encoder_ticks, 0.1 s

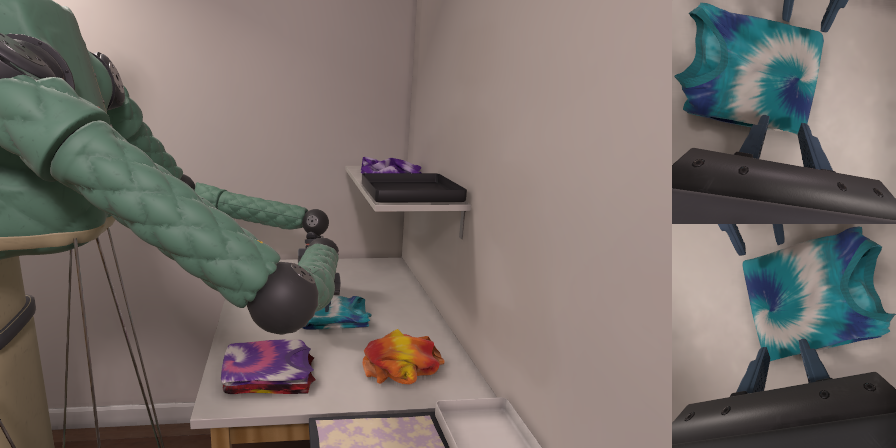R joints 52 15 -88 89 -122 60 -10, 644 210 849, 0 38 -93, 100 -9 -3, 42. L joints 17 49 -35 97 70 -78 110, 656 361 851, -6 -37 -93, -100 9 3, 42. Torso joints 919. Base. Camera 443 -1067 1472, 18 94 -27, 98 -19 2
2638,2213,1046,3058,662,2733,1932,42,2243,2604,1653,3147,2850,1160,3295,42,919,0,0,2048

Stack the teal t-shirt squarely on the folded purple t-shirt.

2625,2217,1035,3083,618,2728,1964,42,2208,2619,1661,3173,2844,1192,3295,42,919,0,0,2048
